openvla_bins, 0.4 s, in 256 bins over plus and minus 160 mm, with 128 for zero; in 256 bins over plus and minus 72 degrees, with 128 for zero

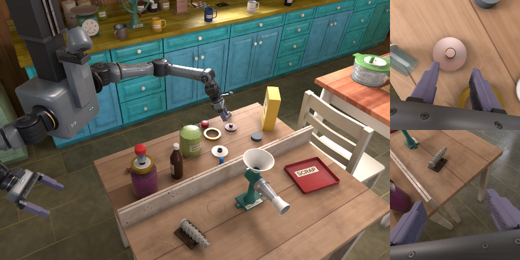R -473 231 961, 76 52 38, -7 65 -76, 94. L 186 -82 1782, 43 75 51, -16 62 -77, 48. Base. Camera 1180, 2 -76 -64

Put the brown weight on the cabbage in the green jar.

128 128 128 128 128 128 255 139 137 138 130 117 117 130 128 128 128
